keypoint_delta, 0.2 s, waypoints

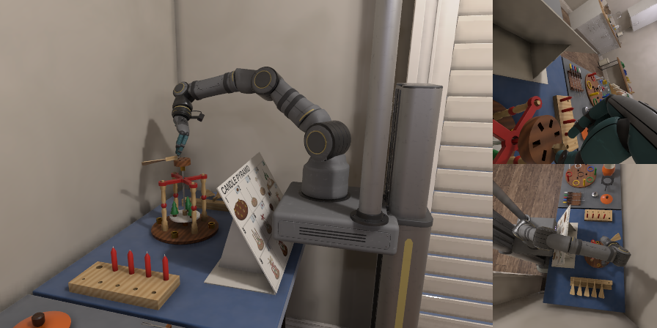R -223 257 1167, -28 95 -11, 30 -2 -95, 10, tips 13 24 104, 13 57 105, 5 37 56. Base. Camera 537, 0 25 97, 100 0 0

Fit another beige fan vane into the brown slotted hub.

R509479514506502517498502507t500499500i500499500m500499505 B500500500
